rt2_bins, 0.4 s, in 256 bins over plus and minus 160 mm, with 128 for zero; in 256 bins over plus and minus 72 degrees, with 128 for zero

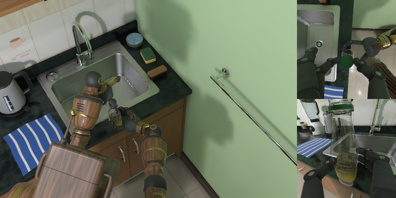R 743 133 261, 33 92 -21, 94 -34 0, 51, tips 0 -34 144, 23 33 146, 0 34 146, -23 34 146. L 745 134 395, 28 -19 -94, -71 -70 -7, 30, tips 0 26 144, 23 -79 145, 0 -22 146, -23 -88 141. Camera -313 -319 1884, 59 15 -79, 22 -98 -3

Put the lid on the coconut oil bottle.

0 128 128 128 128 128 128 183 128 128 128 128 128 128 128 128 128 128 128 128 127 129 126 120 120 128 226 128 128 128 128 129 128 128 127 129 128 128 128
